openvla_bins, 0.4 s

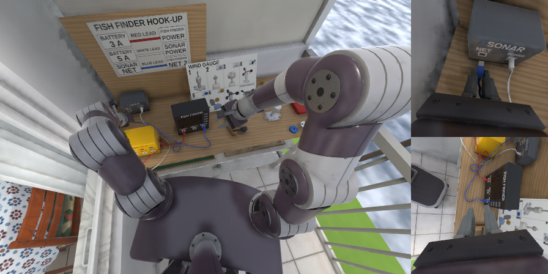R 62 -62 653, -46 22 86, -46 -89 -1, 24. L -464 -120 934, -16 -21 97, 97 -20 11, 15. Base. Camera 805, 0 -49 -87

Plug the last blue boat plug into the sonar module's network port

128 128 128 128 128 128 65 129 128 129 129 127 127 0 128 128 128
